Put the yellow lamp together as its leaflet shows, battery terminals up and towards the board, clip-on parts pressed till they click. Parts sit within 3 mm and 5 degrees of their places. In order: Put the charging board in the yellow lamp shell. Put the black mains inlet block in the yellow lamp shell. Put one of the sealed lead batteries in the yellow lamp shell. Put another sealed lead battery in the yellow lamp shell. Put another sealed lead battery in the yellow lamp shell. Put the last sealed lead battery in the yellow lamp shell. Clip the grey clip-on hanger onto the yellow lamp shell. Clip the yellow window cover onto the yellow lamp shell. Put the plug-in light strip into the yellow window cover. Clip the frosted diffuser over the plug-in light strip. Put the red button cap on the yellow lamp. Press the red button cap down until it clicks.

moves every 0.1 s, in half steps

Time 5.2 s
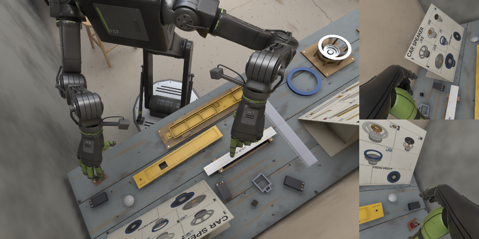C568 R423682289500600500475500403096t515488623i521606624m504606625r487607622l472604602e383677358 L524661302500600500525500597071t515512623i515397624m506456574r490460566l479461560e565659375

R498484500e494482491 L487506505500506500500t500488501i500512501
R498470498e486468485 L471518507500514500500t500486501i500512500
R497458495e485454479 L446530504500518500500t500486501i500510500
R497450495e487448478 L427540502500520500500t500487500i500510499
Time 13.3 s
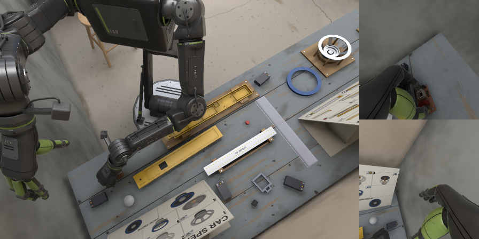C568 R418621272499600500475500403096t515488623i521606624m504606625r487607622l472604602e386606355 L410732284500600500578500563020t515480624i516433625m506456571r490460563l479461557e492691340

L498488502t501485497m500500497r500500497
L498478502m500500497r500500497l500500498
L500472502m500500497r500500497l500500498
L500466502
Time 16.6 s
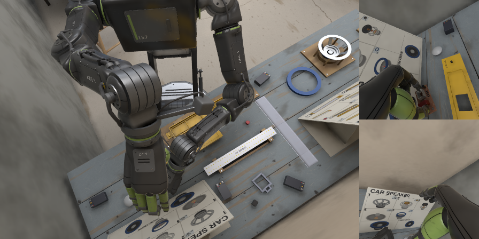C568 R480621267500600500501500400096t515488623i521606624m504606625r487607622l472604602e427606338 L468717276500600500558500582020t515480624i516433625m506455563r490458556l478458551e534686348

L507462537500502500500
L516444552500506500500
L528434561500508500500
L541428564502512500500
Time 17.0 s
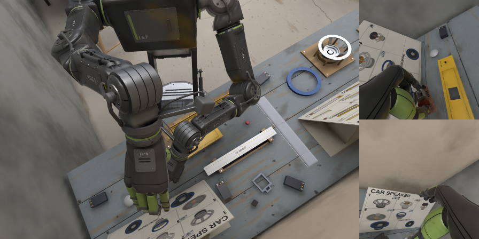C568 R480621267500600500501500400096t515488623i521606624m504606625r487607622l472604602e427606338 L472707286500600499561500579020t515480624i516433625m506455563r490458556l478458551e541686350

L554426564502514500500
L563430559502514500500
L571440560502516500500
L580452562502516500500
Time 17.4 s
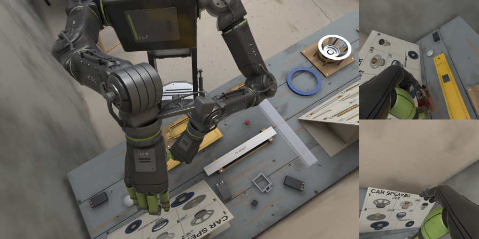C568 R480621267500600500501500400096t515488623i521606624m504606625r487607622l472604602e427606338 L486693299501600499569500572020t515480624i516433625m506455563r490458556l478458551e555682355

L585464567502516500500
L584480573502516500500
L581496576502516500500
L576512579502514500500
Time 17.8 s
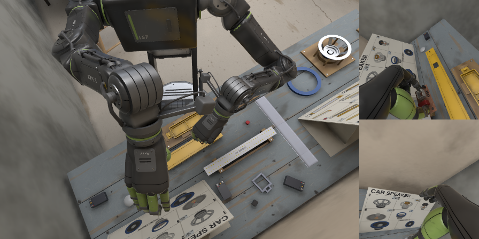C568 R480621267500600500501500400096t515488623i521606624m504606625r487607622l472604602e427606338 L504689314501600499577500564020t515480624i516433625m506455563r490458556l478458551e572679369

L570526582502512500500
L562538584502510500500
L556546584502508498500e569438624
L542546575500506498500e563402607
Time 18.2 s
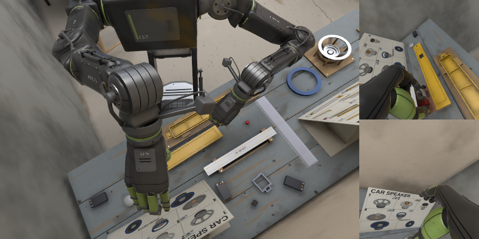C568 R480621267500600500501500400096t515488623i521606624m504606625r487607622l472604602e427606338 L518697332502600500582499558020t515480624i516433625m506455563r490458556l478458551e588670394

L531544565500506500500e553364580
L526542558500504500500e537328547
L523542554500504498500e515314511
L517544558e496346491
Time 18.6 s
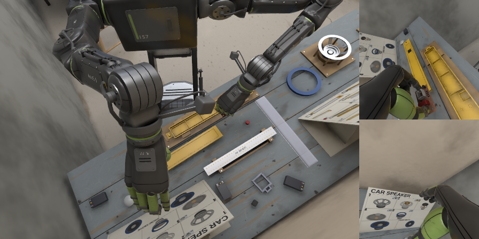C568 R480621267500600500501500400096t515488623i521606624m504606625r487607622l472604602e427607338 L524707345503600500584498554020t515480624i516433625m506455563r490458556l478458551e597636405

L520546559500502500500
L517550566
L515552566
L511544555500502500500
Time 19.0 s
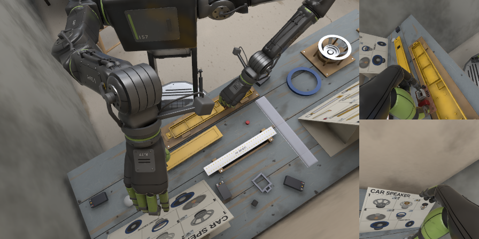C568 R480622267500600500501500400096t515488623i521606624m504606625r487607622l472604602e427607338 L528717358502600500584498554020t515480624i516433625m506455563r490458556l478458551e595622405

L505534542
L499516523
hold
L497498503
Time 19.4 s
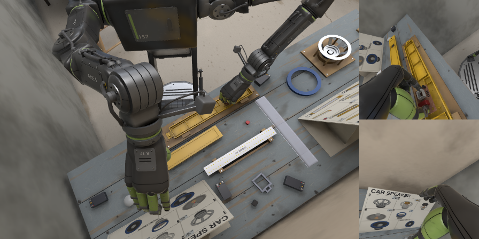C568 R480621267500600500501500400096t515488623i521606624m504606625r487607622l472604602e427607338 L529722363502600500585498553020t515480624i516433625m506455563r490458556l478458551e595624407

hold
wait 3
L497498503
hold
hold
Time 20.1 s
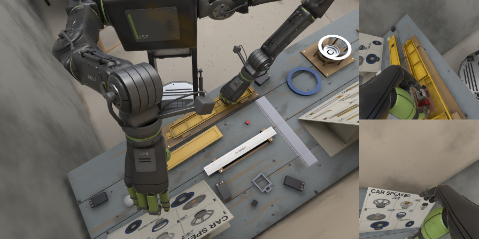C568 R480621267500600500501500400096t515488623i521606624m504606625r487607622l472604602e427607338 L529722363502600500585498553020t515480624i516433625m506455563r490458556l478458551e595624407

L497500505
L493508514
L490514521498498500500
L492514512
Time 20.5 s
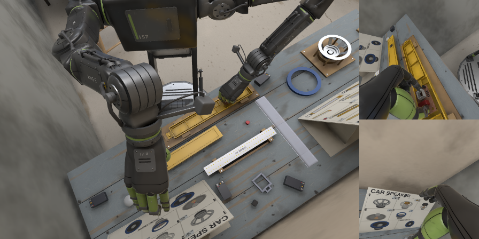C568 R480621267500600500501500400096t515488623i521606624m504606625r487607622l472604602e427607338 L528724365502600500584499553020t515480624i516433625m506455563r490458556l478458551e596626408

L496510501
L498508498
L498506498
L497504497
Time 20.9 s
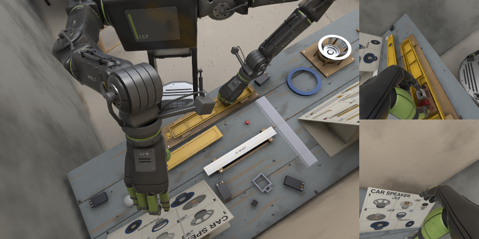C568 R480621267500600500501500400096t515488623i521606624m504606625r487607622l472604602e427607338 L528726365502600499584499554020t515480624i516433625m506455563r490458556l478458551e596629408

L498502498
L498500500
L500500502
L498502502
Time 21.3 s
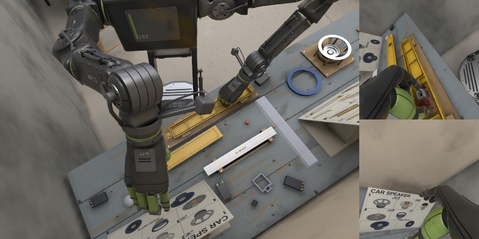C568 R480621267500600500501500400096t515488623i521606624m504606625r487607622l472604602e427607338 L528727364502600499584499554020t515480624i516433625m506455563r490458556l478458551e596630408

L497502503
L495500503
L494500501
L497502503
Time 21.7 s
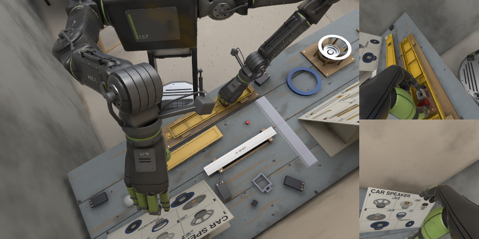C568 R480621267500600500501500400096t515488623i521606624m504606625r487607622l472604602e427607338 L527728364502600499584499554021t515480624i516433625m506455563r490458556l478458551e596632408

L498504502
L498504502
L498504502
hold
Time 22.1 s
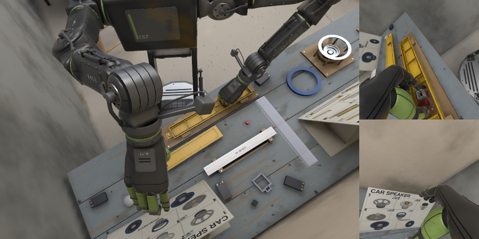C568 R480621267500600500501500400096t515488623i521606624m504606625r487607622l472604602e427607338 L528729364502600499584499554021t515480624i516434625m506455563r490458556l478458551e596632408

L499502504
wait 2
L498500502
L498498502t502488498i501510498
Lt500496499i500504499
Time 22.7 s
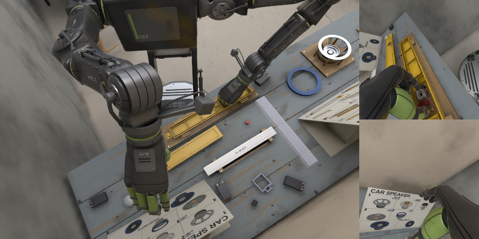C568 R480621267500600500501500400096t515488623i521606624m504606625r487607622l472604602e427607338 L528729364502600499584499554021t515480624i515433625m506455563r490458556l478458551e596632408

Lt500501500i500499500
Lt500503500i500497500
Lt500505500i500495500
hold
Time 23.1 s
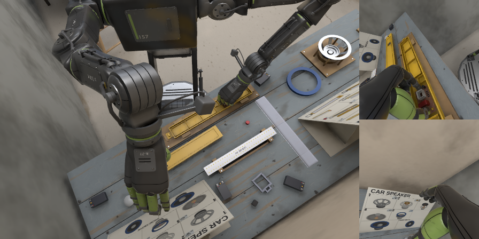C568 R480621267500600500501500400096t515488623i521606624m504606625r487607622l472604602e427607338 L528729364502600499584499554025t515483624i515430625m506455563r490458556l478458551e596632408

Lt500501500
Lt500498500i500497500m500501505r500502503l500501503
L497496503i500497500m500501506r500502506
L497490503t500498500m500500507r500500505l501502506
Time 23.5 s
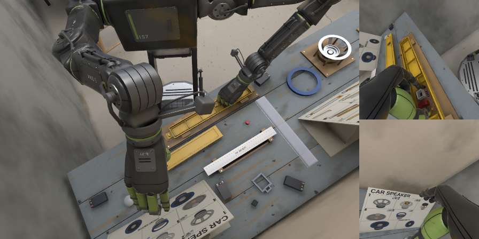C568 R480621267500600500501500400096t515488623i521606624m504606625r487607622l472604602e427607338 L528729364502600499584499554028t515483624i515426625m506456567r490460559l478459554e596632408

L498482502m500500506r500500503
L498470502m500500505r500500502l501501504
L498462500500498500500t500495500i500505500r500501504l500500503
L501466487500492500500m500500502
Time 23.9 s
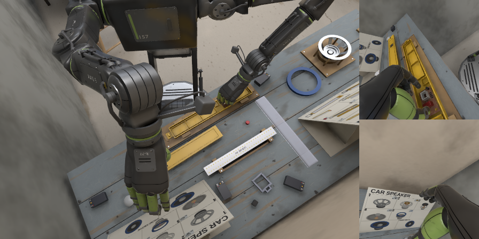C568 R480621267500600500501500400096t515488623i521606624m504606625r487607622l472604602e427607338 L528723364502600499584499554026t515482624i515426625m506456573r490460564l479461559e596626408

L506476472500484500500t500495500i500505500r500500502
L510480455500476500500t500496500i500504500
L512480444500470500500t500499500i500502500
L512482438500466500500t500494499i500507499m500500499r500500499l500500499
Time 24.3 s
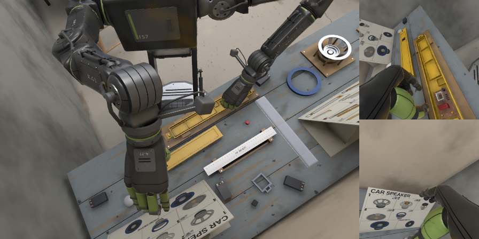C568 R480621267500600500501500400096t515488623i521606624m504606625r487607622l472604602e427607338 L530719355502600500574498567018t515476625i515431625m506457574r490460566l478461560e596627409

L514484435498464500500t500498499i500503499m499500500r500499500
L515484433498462500500t500493498i501507498m500500498r500500499l501500498
L514486435500462500500t500501501i500497501m500500501r500500501l501500500
L514490435500462500500
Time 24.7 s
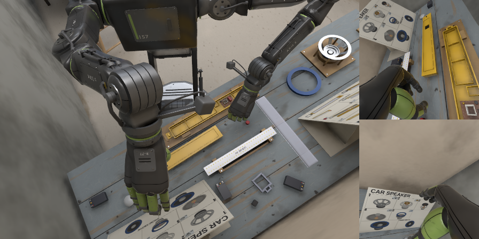C568 R480621267500600500501500400096t515488623i521606624m504606625r487607622l472604602e427607338 L533716342501600500555499583010t515471623i516437624m506457573r490460565l479461559e597636407

L514490435498462498500i499496501
L514492435498464498500t500501500
L514494435500464500500
L514496435500462500500
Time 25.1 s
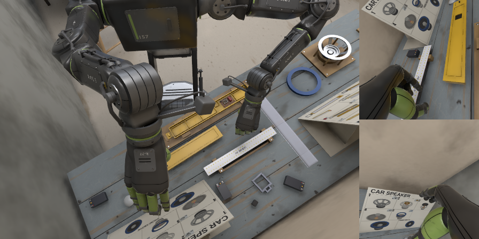C568 R480621267500600500501500400096t515488623i521606624m504606625r487607622l472604602e427607338 L537715328501600501530499595015t515474625i515432625m506457574r490460566l479461559e595650402

L512496436500462498500
L512496436498462498500
L514498437498462498500
L514500437500464498500
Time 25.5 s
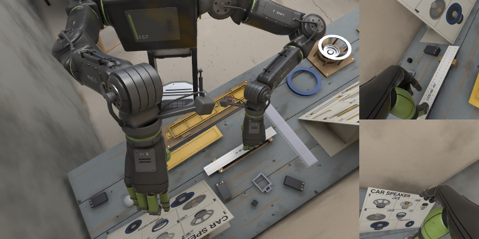C568 R480621267500600500501500400096t515488623i521606624m504606625r487607622l472604602e427607338 L541715311501600501498499600015t515474624i515432625m506457574r490460566l479461559e590665393

L514500435500464498500e467546446
L512502436498462498500
L512502436498462498500
L514504437500464498500
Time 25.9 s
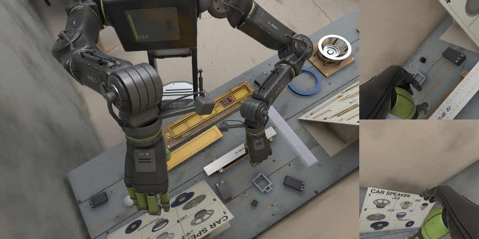C568 R480621267500600500501500400096t515488623i521606624m504606625r487607622l472604602e427606338 L544715297500600501470499596015t515474624i515432625m506457574r490460566l479461559e582674381

L514504437500464498500
L514506435498462498500
L514508435498462498500
L514510435498464498500
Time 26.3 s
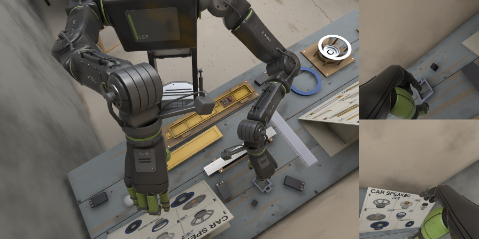C568 R480621267500600500501500400096t515488623i521606624m504606625r487607622l472604602e427606338 L548718282500600501445499583015t515474624i515432625m506457574r490460566l479461559e572680369

L514510435498464498500
L513510440498466498500
L512510446500470498500
L511510458500478498500
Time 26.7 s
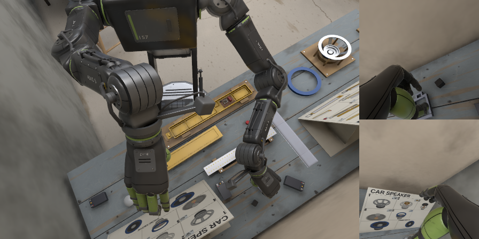C568 R480621267500600500501500400096t515488623i521606624m504606625r487607622l472604602e427606338 L551721269500600501426499567015t515474624i515432625m506457575r490460566l479461559e560680357

L508508472498484498500
L503502487498490498500
L500498498
hold
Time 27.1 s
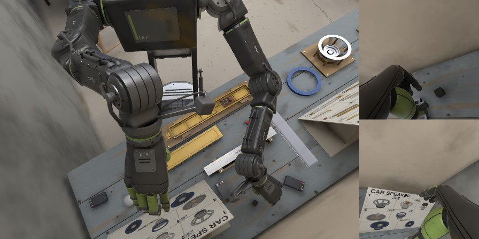C568 R480621267500600500501500400096t515488623i521606624m504606625r487607622l472604602e427606338 L552722264500600501421499561015t515474624i515432625m506457574r490460566l479461559e555679353

hold
L495498495493500504500
L491498490486500509500e508502506
L489498488481500515500
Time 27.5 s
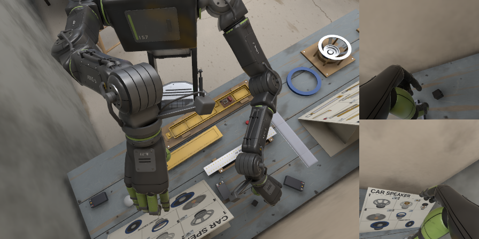C568 R480621267500600500501500400096t515488623i521606624m504606625r487607622l472604602e427606338 L551722263497600496421500561015t515474624i515432625m506457574r490460566l479461559e556680354

L489498488477502517500
L490502490474502520500
L490504492472500523500
L493504495472500521500
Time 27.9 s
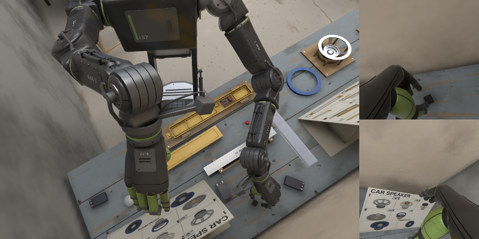C568 R480621267500600500501500400096t515488623i521606624m504606625r487607622l472604602e427606338 L549723259482596478421500561015t515474624i515432625m506457574r490460566l479461559e560683360

L496504499475500518500
L496516501484500512500
L498526498491500506500
L496528499
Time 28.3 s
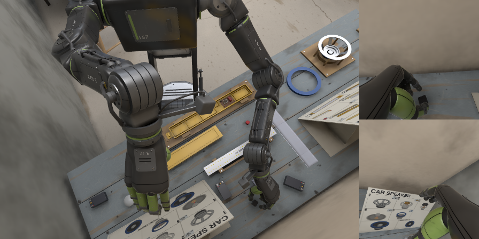C568 R480621267500600500501500400096t515488623i521606624m504606625r487607622l472604602e427606338 L548726258473590466421500561015t515474624i515432625m506457574r490460566l479461559e561687365

L497524503
L498518502
L498510502
L498504502
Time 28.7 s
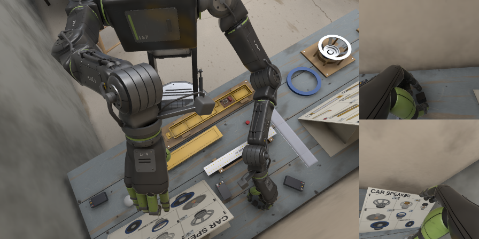C568 R480621267500600500501500400096t515488623i521606624m504606625r487607622l472604602e427606338 L548730258473590465421500561015t515474624i515432625m506457575r490460566l479461559e560689365

hold
hold
Lt500495500i500505500
hold
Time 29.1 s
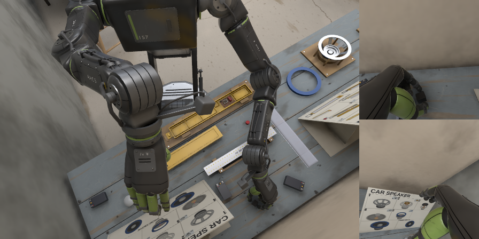C568 R480621267500600500501500400096t515488623i521606624m504606625r487607622l472604602e427606338 L548731258473590465421500561012t515472624i515434626m506457574r490460566l479461559e560689365

Lt500495500i500505500
Lt500496500i501505500
Lt500496500i501505500
Lt500496500i501505500
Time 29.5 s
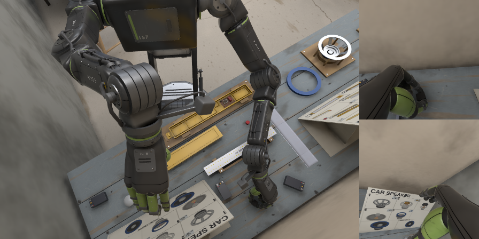C568 R480621267500600500501500400096t515488623i521606624m504606625r487607622l472604602e427606338 L548731258473590465421500561005t515468625i516439626m506457574r490460566l479461559e560689365

Lt500497499i500504499
Lt501491497i501510497m500500497r500500498l500500499
Lt501484495i502515494r500500497l500500497
Lt502483494i503516493m500500497r500500497
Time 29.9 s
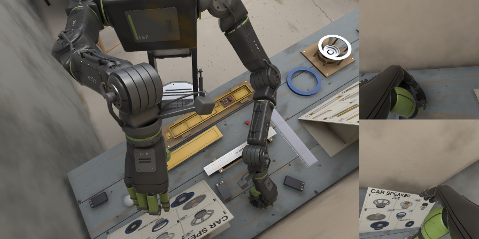C568 R480621267500600500501500400096t515488623i521606624m504606625r487607622l472604602e427606338 L548731258473590465421500561003t515467624i516441625m506456572r490460564l479461557e560689365

Lt501482494i503517493m500500497r500500497l501500497
L498492502i503516494m500500497r500500497
L498486502m500500497r500500497l500499498
L498476502m500500497r500500497l500500498
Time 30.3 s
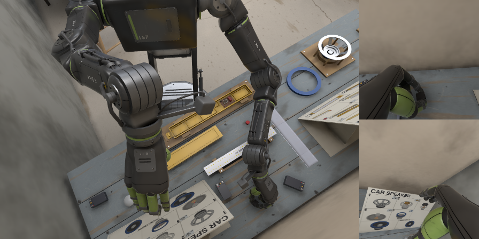C568 R480621267500600500501500400096t515488623i521606624m504606625r487607622l472604602e427606338 L548730258473590465421500561003t515466624i517441625m506456568r490460560l479460554e560689365

L498470502
L498464502t503483494m500500497r500499497l500499498
L498462502
L498472500m500500497l500499498
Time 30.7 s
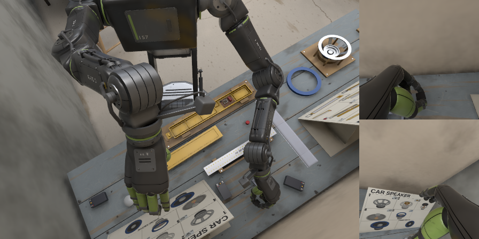C568 R480621267500600500501500400096t515488623i521606624m504606625r487607622l472604602e427606338 L548723258473590465421500561003t515466624i517441625m506456565r490459557l479459552e561687365

Li502517494m500499498r499499499l500499499
hold
hold
L496488517500508500500t503483494m500499499r500499499e519492510
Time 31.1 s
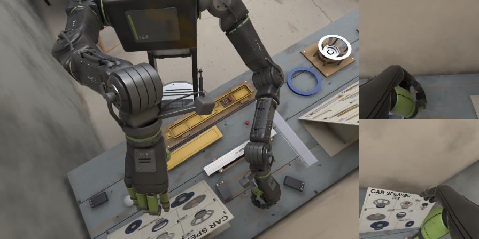C568 R480621267500600500501500400096t515488623i521606624m504606625r487607622l472604602e427606338 L548722258473590466421500562003t515466624i518441626m506455563r490458557l478458551e561687364

L495480534500516500500
L495474548500524500500
L490474556500530502500
L488476562500534502500
